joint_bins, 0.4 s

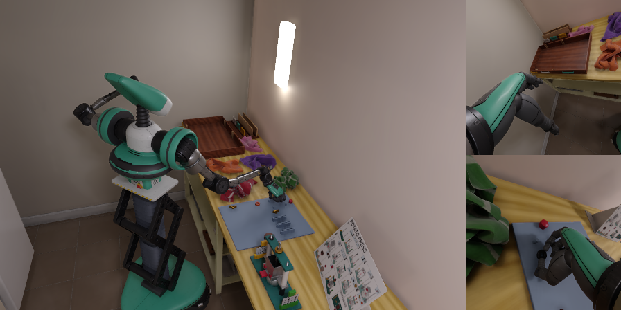R joints 26 19 11 57 -24 -73 74, 482 -536 829, -1 0 -100, 7 -100 0, 9, tips 18 30 106, 18 63 108, 6 44 65, -10 42 58, -22 41 53. L joints 30 80 0 129 78 -90 38, 394 314 1250, 0 0 -100, -100 0 0, 96, tips 15 12 123, 21 -106 124, 4 -106 125, -13 -107 122, -28 -104 102. Torso joints 389. Base. Camera -960 -1010 2044, 75 41 -52, 50 -86 4

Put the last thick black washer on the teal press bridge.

122 129 132 152 132 112 118 0 128 128 128 128 128 128 128 128 128 128 128 128 128 128 128 129 128 128 128 128 128 128 255 128 128 128 128 128 128 128 128 128 128 128 128 128 128 128 128 128 128 128
